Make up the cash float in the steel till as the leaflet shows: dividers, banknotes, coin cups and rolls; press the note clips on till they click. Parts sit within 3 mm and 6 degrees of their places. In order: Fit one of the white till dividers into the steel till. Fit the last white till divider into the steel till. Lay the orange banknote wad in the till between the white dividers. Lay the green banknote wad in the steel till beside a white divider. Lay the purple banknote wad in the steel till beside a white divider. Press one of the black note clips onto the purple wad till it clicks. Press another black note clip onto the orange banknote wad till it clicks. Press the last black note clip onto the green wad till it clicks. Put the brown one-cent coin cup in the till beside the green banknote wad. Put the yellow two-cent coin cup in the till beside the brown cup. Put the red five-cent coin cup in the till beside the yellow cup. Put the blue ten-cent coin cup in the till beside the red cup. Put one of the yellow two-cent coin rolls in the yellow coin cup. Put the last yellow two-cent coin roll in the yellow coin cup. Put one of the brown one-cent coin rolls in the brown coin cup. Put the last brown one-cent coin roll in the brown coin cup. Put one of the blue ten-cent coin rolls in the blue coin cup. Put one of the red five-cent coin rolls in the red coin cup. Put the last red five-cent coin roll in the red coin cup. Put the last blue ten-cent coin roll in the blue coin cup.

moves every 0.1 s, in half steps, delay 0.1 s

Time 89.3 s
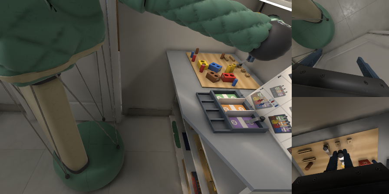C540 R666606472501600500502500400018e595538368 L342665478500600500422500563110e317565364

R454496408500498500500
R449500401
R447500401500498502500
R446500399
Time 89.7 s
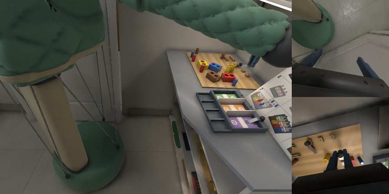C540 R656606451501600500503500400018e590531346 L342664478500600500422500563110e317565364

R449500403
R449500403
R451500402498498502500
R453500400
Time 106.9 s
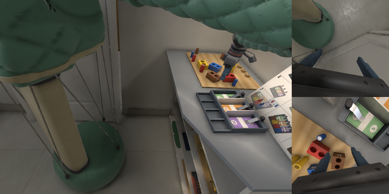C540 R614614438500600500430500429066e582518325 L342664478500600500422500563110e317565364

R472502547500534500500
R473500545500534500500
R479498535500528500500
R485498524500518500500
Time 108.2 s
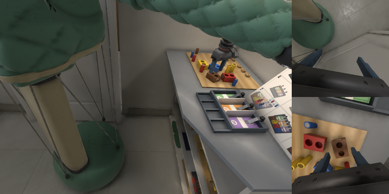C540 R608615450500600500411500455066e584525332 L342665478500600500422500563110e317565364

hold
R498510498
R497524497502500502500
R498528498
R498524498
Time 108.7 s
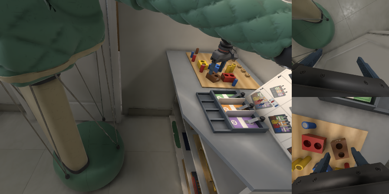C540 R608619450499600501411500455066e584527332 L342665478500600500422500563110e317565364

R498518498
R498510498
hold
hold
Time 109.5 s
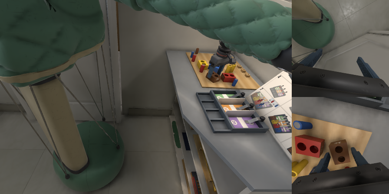C540 R608623450500600501411500455066e584528333 L342665478500600500422500563110e317565364

hold
hold
R498496498500500500460
R498496498500500500490
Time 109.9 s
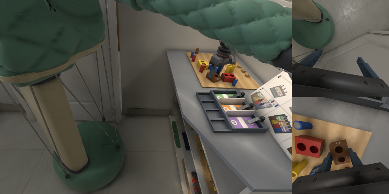C540 R608623450500600501411500455049e584528333 L342665478500600500422500563110e317565364

R498496500500500500490
R496496501500500500490
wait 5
R494474493500496498500
R491456486500490498500
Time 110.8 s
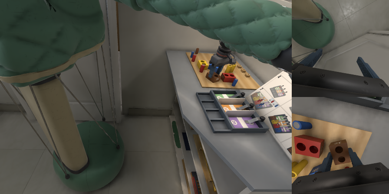C540 R608623450499600500411500454049e584527332 L342665478500600500422500563110e317565364

R484458473500478500500
R475472461500470502500
R473480453500466500500
R473486453500464500500
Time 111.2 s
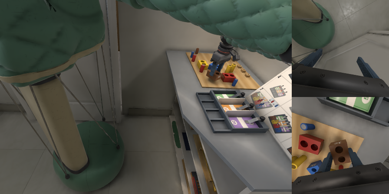C540 R604615443500600501420500439049e581519325 L342665478500600500422500563110e317565364

R473488455500464500500
R473488453500464500500
R473486453500464500500
R473488453500466500500
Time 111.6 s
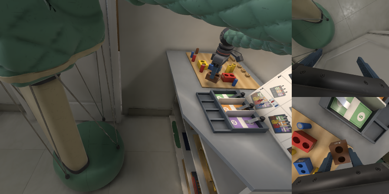C540 R599613433500600501440501420049e577510318 L342665478500600500422500563110e317565364

R473490453500466500500
R473490455500466500500
R473490453498464500500
R473494455498464500500
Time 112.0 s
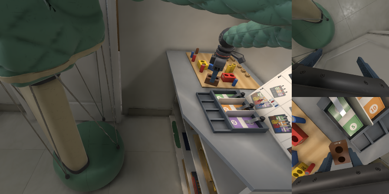C540 R593612422500600501463501407049e573500311 L342665478500600500422500563110e317565364

R473494455500466500500e476460475
R473494455500466500500e473460471
R474494457500466500500e473464473
R476496456500466500500e474460477
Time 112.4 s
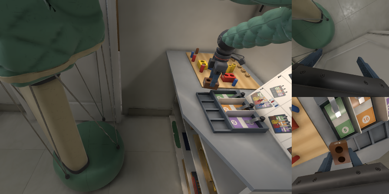C540 R588611412500600501488501401049e567491306 L342665478500600500422500563110e317565364

R480494466500474500500
R484496477498482500500
R493496489
R498498498
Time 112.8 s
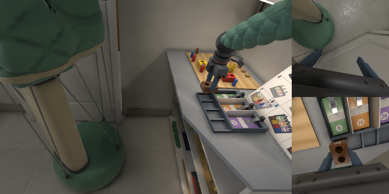C540 R584610405500600500506500400049e564486303 L342665478500600500422500563110e317565364

hold
hold
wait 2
R500498502500498500500
hold
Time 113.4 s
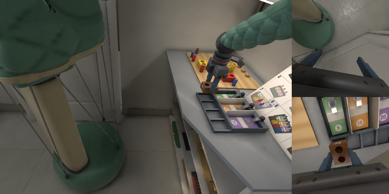C540 R584611405500600500506500400049e564486303 L342665478500600500422500563110e317565364

R498498502
hold
hold
R500510502
R500522502
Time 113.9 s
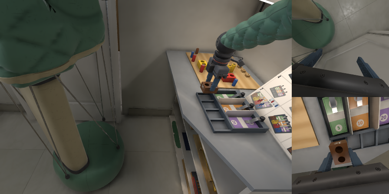C540 R584611406500600500507500400049e565487304 L342665478500600500422500563110e317565364

R500524502
R500522502
R500534502
R498546502
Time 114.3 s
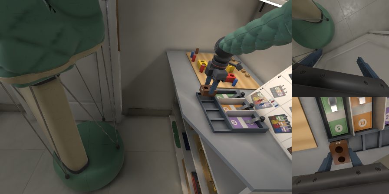C540 R584617406500600500507500400049e567490306 L342665478500600500422500563110e317565364

R498538500
R500518500
R498504502
hold
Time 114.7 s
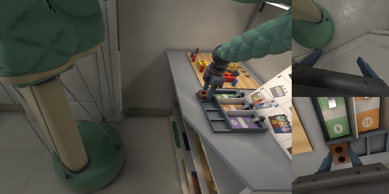C540 R584624405500600500507500400049e569493307 L342664478500600500422500563110e317565364

hold
hold
R498500500500500500510
R498500500500500500503
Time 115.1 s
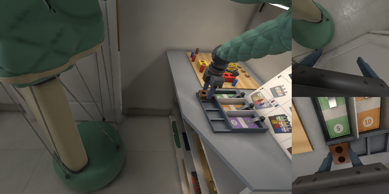C540 R584624406500600500507500400049e569493307 L342665478500600500422500563110e317565364

hold
hold
R500496502
hold
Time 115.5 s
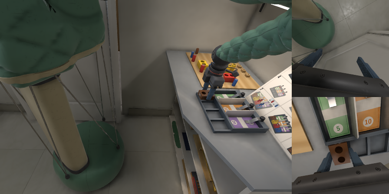C540 R584624406500600500507500400052e569493307 L342665478500600500422500563110e317565364

hold
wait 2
R499472504
R501450512500496500500
R503454530500484500500
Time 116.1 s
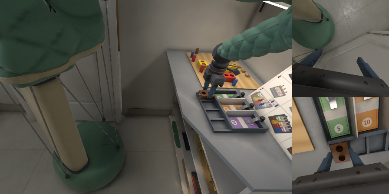C540 R585619407500600500508500400052e568491306 L342664478500600500422500563110e317565364

R507470550500474500514
R512482563500466500500
R514490569500464500500
R514494569500464498500
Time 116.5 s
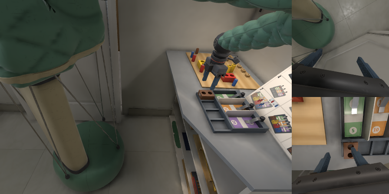C540 R587614419500600500531501405066e572499310 L342665478500600500422500563110e317565364

R513494567500464498500
R511492567500464500500
R511492567500464500500
R512492569500464500500
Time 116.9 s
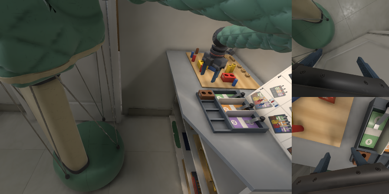C540 R590613433500600500555500417066e578511318 L342665478500600500422500563110e317565364

R511492567500464500500
R511492567500464498500e525542546
R511492567500464498500e523542548
R513490567500464500500
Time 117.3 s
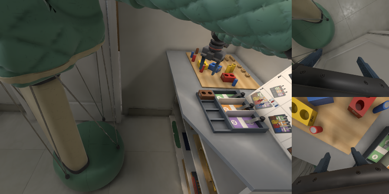C540 R593612448500600500576500435066e583521328 L342665478500600500422500563110e317565364

R509494566500464500500
R511492567500464500500
R511494565500466500500
R511496565502464498500
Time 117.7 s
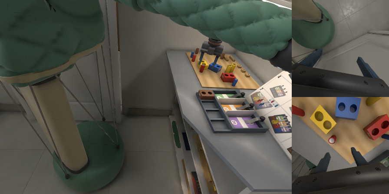C540 R596612462499600500590501457066e587531340 L342665478500600500422500563110e317565364

R511498567502464498500
R511504567500464498500
R511508565500464500500
R510510561500466500500
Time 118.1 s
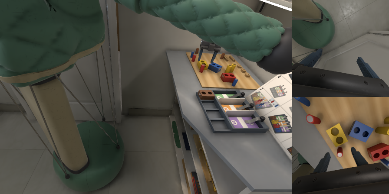C540 R599613476499600500599500484066e590540353 L342665478500600500422500563110e317565364

R510508555500470498500
R506506544502478498500
R502504528502486500500e505504523
R501500512500492500500
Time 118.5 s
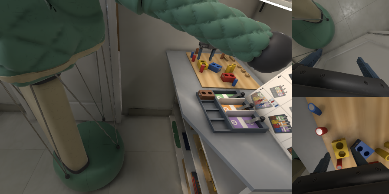C540 R601615486500600500600500501066e592544362 L342665478500600500422500563110e317565364

hold
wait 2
R498496500
hold
hold
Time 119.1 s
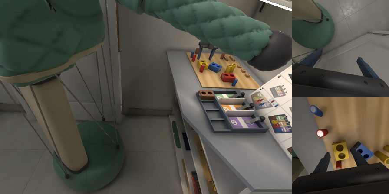C540 R601615487500600500600500502066e592543363 L342665478500600500422500563110e317565364

R496496499
hold
R498496498
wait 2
R498510498
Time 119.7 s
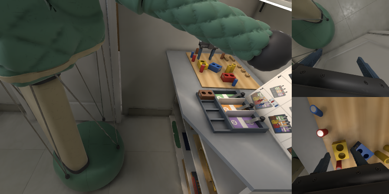C540 R601615486500600500600500502066e592543363 L342665478500600500422500563110e317565364

R498524498
R498528498
R498524500502500498500
R498516500
